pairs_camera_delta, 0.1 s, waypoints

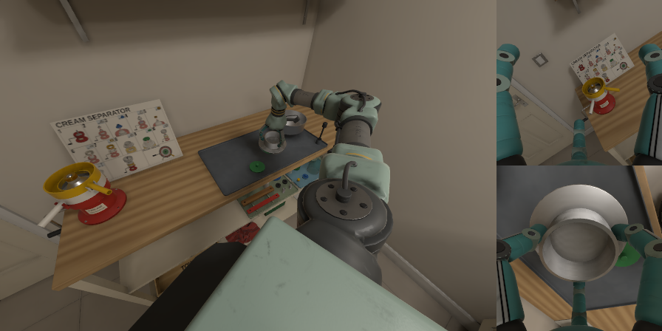R 125 -136 824, 0 58 81, -51 70 -50, 85, tips 0 -51 147, 43 25 146, -44 25 147. L -442 48 89, -26 -62 74, 96 -21 17, 142, tips 0 82 147, 71 -41 147, -71 -41 147. Base. Head -52 45. Camera 616, 0 -70 -71

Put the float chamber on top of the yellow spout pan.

R: position x=-26 y=-26 z=-28 rotation rx=+6.8 ry=-1.9 rz=-1.9 grip=-15 thumb thumb_x=+0 thumb_y=+22 thumb_z=-4 index index_x=-29 index_y=-16 index_z=-8 middle middle_x=+30 middle_y=-17 middle_z=-8 | L: position x=+0 y=+0 z=+0 rotation rx=+0.1 ry=+0.0 rz=+0.0 | base forward=+0 left=+0 turn_left=+0.0 | head pan=+0.1 tilt=+0.0
